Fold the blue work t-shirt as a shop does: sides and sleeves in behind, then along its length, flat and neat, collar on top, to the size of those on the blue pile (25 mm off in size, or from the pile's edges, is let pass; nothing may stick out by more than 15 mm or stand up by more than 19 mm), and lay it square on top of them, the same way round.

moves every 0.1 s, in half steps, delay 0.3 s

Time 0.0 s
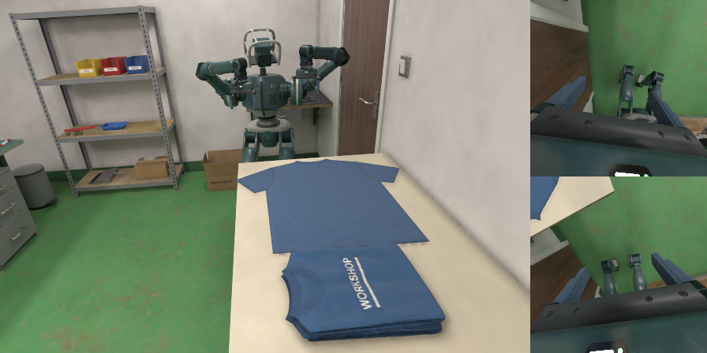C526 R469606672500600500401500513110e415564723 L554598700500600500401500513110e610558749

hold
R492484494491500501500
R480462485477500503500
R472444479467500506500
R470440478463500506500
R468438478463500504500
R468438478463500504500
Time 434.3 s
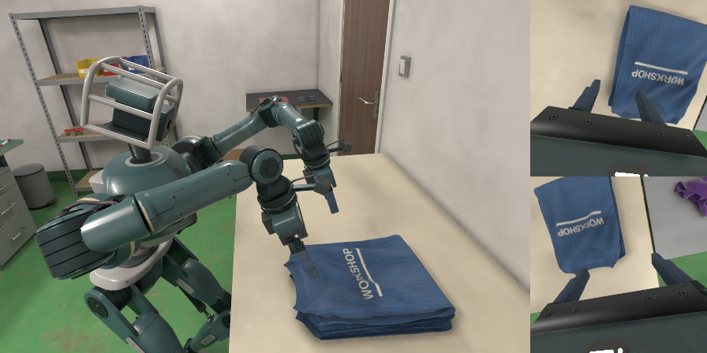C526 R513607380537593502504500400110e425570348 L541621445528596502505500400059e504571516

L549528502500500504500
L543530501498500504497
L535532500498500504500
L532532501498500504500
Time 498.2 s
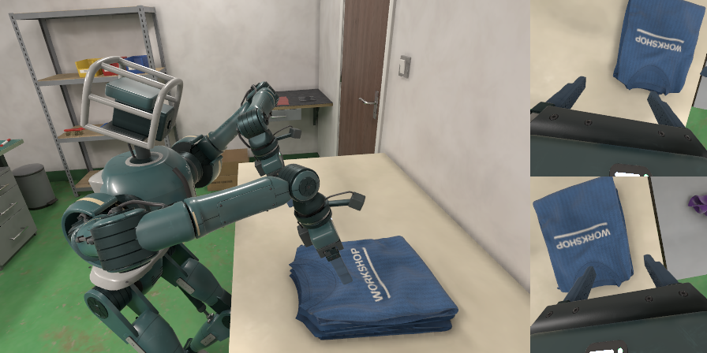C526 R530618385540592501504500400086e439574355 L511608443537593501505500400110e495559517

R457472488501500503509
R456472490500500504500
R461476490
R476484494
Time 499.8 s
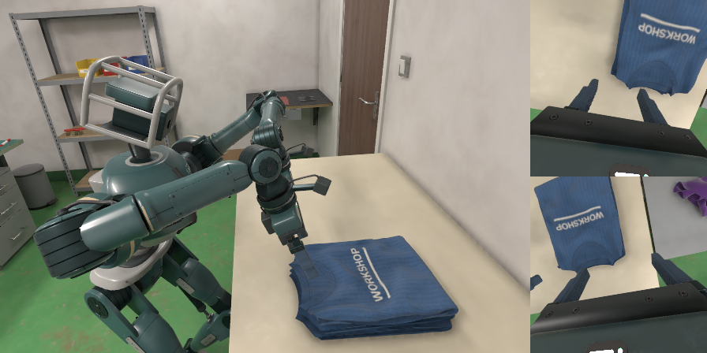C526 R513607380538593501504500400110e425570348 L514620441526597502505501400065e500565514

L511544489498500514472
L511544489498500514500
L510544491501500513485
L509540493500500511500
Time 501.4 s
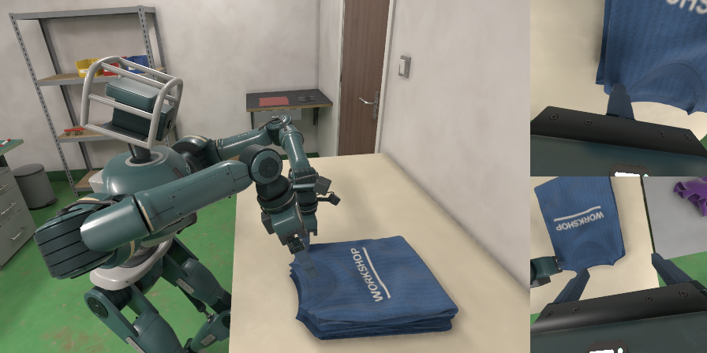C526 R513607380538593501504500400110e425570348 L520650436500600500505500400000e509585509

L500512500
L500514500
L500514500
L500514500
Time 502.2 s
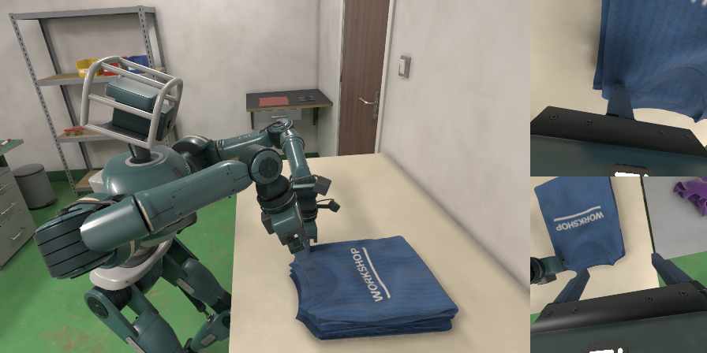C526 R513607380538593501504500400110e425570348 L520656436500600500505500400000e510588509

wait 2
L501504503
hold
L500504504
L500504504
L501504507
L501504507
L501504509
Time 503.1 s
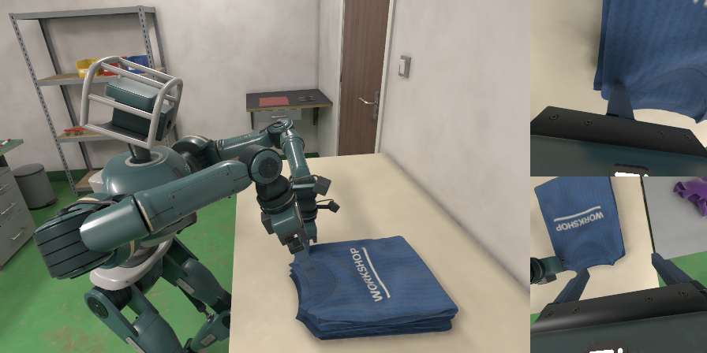C526 R513607380538593501504500400110e425570348 L520656437501600500505500400000e510588509

L501504509
L501504509
L501504509
L501504509
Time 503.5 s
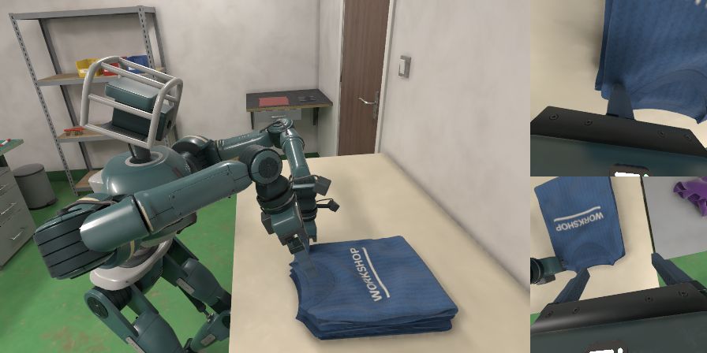C526 R513607380538593501504500400110e425570348 L520656438501600500505500400000e510588510

L501504509
L501504509e498494504
hold
L499504508
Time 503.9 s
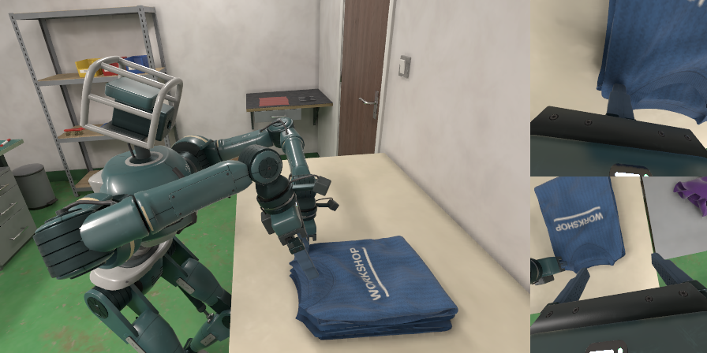C526 R513607380538593501504500400110e425570348 L520656439501600500505500400000e510588512

L499504506
hold
hold
hold
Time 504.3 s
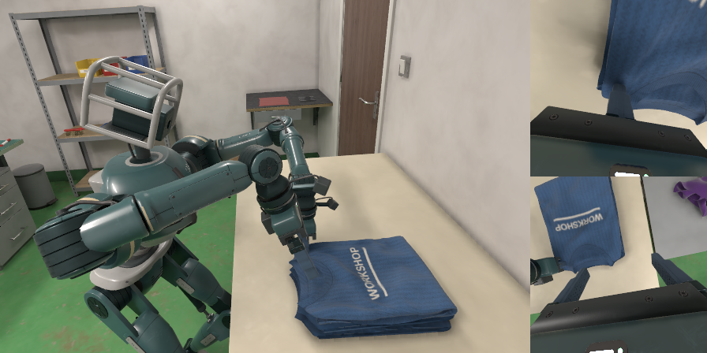C526 R513608380538593501504500400110e425570348 L520656440501600500505500400000e510587512

hold
L501502503
L500500500
L501498498
L501496498
L501492498
L500488500
L500486500
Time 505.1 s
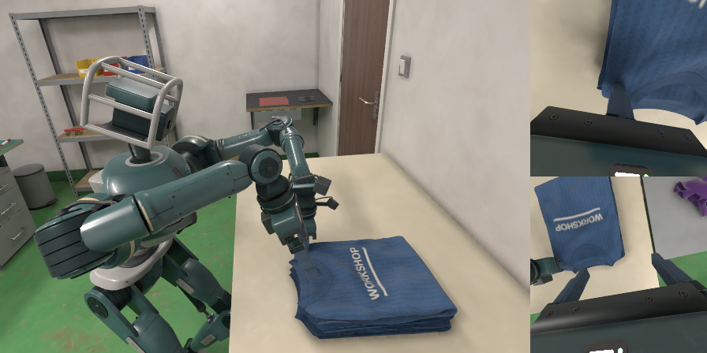C526 R513607380538593501504500400110e425570348 L520656440500600500505500400000e510587512

L500484500
L500482500
L498480499500500500510
L497476501501500498508
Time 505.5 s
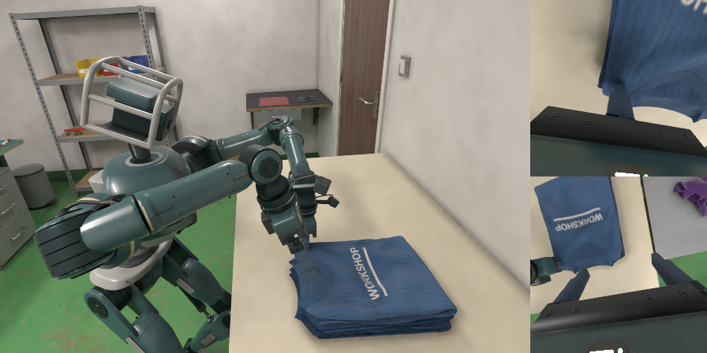C526 R513607380538593501504500400110e425570348 L520654440500600500505500400000e510586512

L497472501500500496513
L495468502500500496500
L494466504500500496520
L492464503500500496500
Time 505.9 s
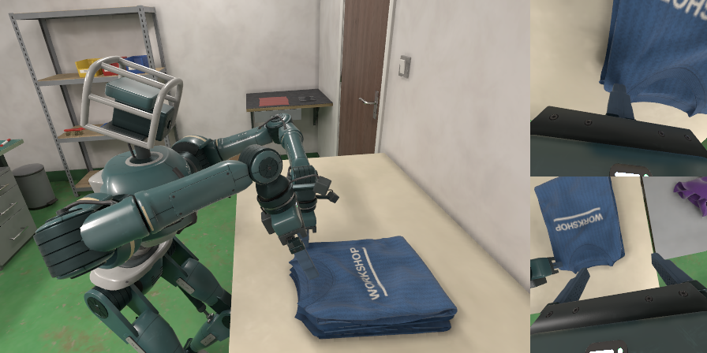C526 R513607380538593501504500400110e425570348 L520649439501600500505500400000e509584512

L492464503501500494516
L492462503501500492500
L491462505500500489517
L489460504501500487500e485468504
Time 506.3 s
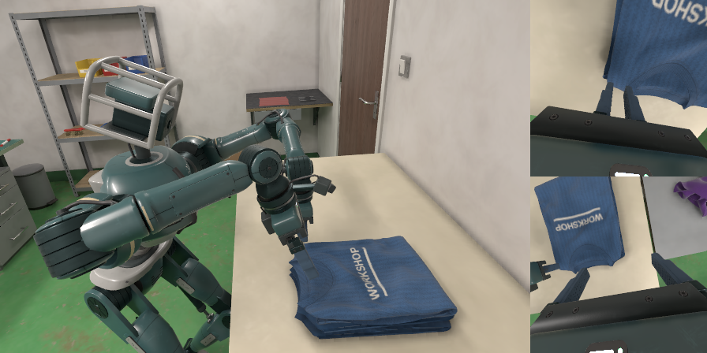C526 R513607380538593501504500400110e425570348 L519642440504600500504500400020e508580514

L489458504501500487517e483466504
L489458504501500487500e483468504
L491458505501500487517
L489458504501500487500
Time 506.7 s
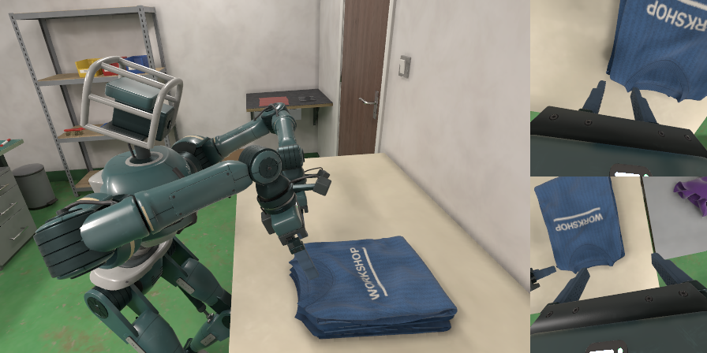C526 R513608380538593501504500400110e425570348 L517634441511599500505500400046e505575515

L489458504499500487517
L489458506500500485500
L489458506501500487517
L489458504501500487500
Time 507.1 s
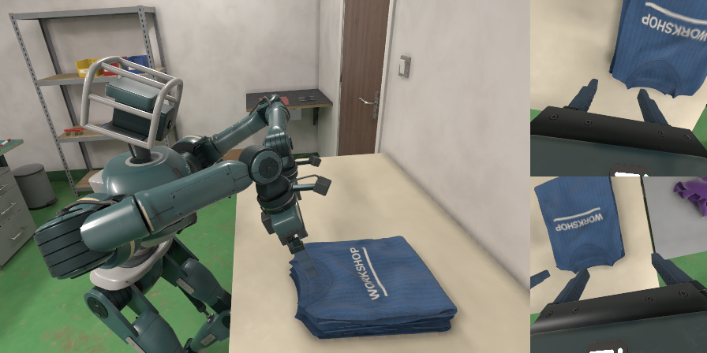C526 R513607380538593501504500400110e425570348 L515624442522598501505500400075e501567516

L489458504501500487517
L489458504501500487500
L491460505501500487500
L495474502
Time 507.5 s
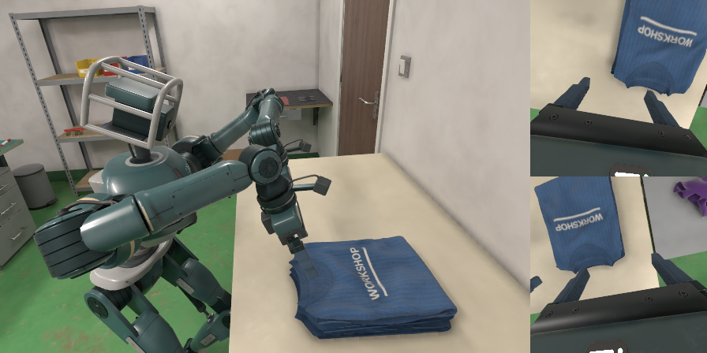C526 R513607380538593501504500400110e425570348 L513616443530595501504500400097e499564516

hold
L500500500
hold
hold
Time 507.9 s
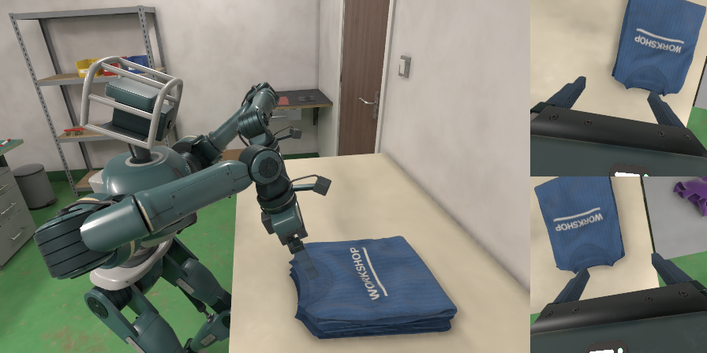C526 R513607380538593501504500400110e425570348 L511608443537593502504500400110e495559517

hold
hold
hold
hold
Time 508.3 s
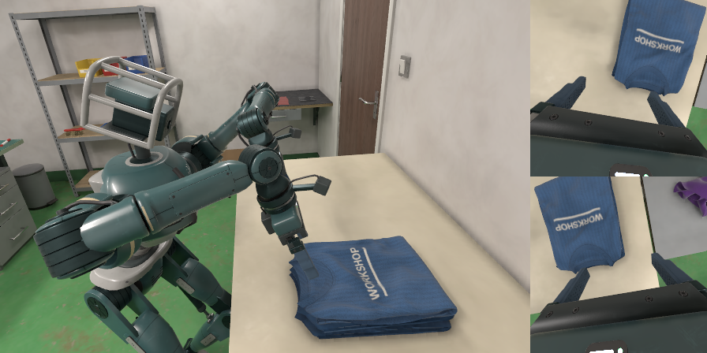C526 R513607380538593501504500400110e425570348 L511608443537593502504500400110e495559517

hold
hold
hold
hold
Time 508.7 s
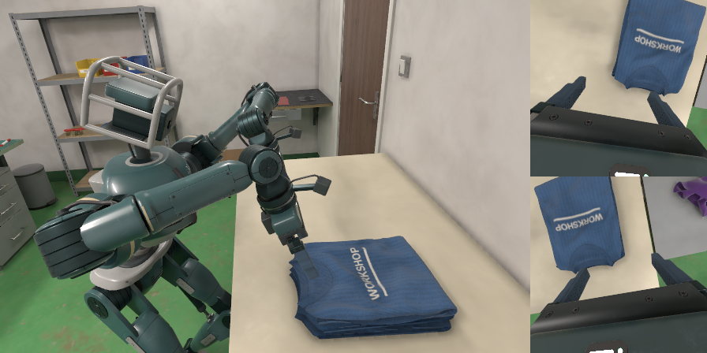C526 R513607380538593501504500400110e425570348 L511608443537593502504500400110e495559517

done
